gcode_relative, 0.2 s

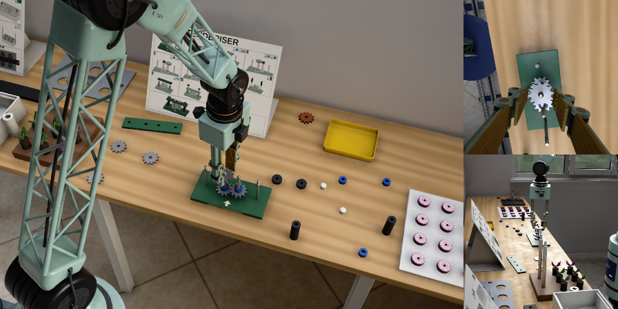R 529 -217 115, 0 0 -100, 97 -26 0, 50. Base. Camera -312 -502 1265, 61 19 -77, 31 -95 1

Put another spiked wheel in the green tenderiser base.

G91 G1 X0.1 Y-0.1 Z-23.4 A0.0 B0.0 C0.0 S38.3
